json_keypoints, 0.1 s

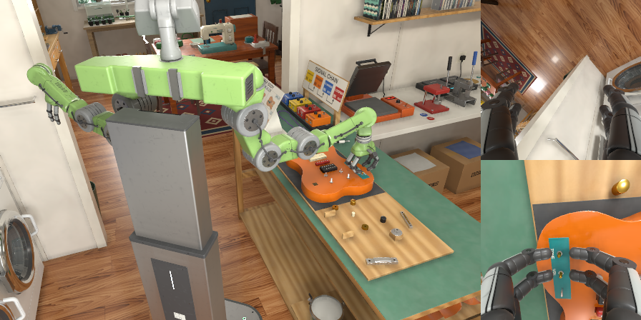R 508 -563 85, 6 -7 -100, -59 80 -9, 22, tips 19 -19 130, 18 19 131, -18 20 130, -18 -19 131. L 332 791 305, 49 23 -84, -87 19 -45, 126, tips 18 74 147, 18 -74 147, -18 -74 147, -18 74 147. Base. Camera -885 -552 966, 79 31 -52, 33 -94 -5
{"right": {"points": [500.5, -554.8, 204.2, 520.1, -580.4, 86.6, 495.0, -546.5, 82.7], "thumb": [18.6, -19.0, 130.5], "index": [18.4, 19.3, 130.6], "middle": [-18.4, 19.7, 130.4], "ring": [-18.4, -19.4, 130.9]}, "left": {"points": [273.7, 762.5, 405.8, 268.7, 804.5, 271.9, 395.9, 776.5, 338.0], "thumb": [18.4, 74.0, 146.6], "index": [18.4, -74.1, 146.5], "middle": [-18.4, -74.1, 146.5], "ring": [-18.4, 74.1, 146.5]}, "base": [0.0, 0.0, 0.000]}

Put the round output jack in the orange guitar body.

{"right": {"points": [458.8, -560.7, 206.4, 485.1, -597.0, 93.1, 463.8, -561.6, 84.7], "thumb": [18.6, -19.2, 130.5], "index": [18.4, 19.5, 130.6], "middle": [-18.4, 19.9, 130.3], "ring": [-18.4, -19.6, 130.9]}, "left": {"points": [272.4, 762.9, 405.9, 267.5, 805.0, 271.9, 394.7, 776.9, 338.2]}, "base": [0.0, -0.1, 0.000]}
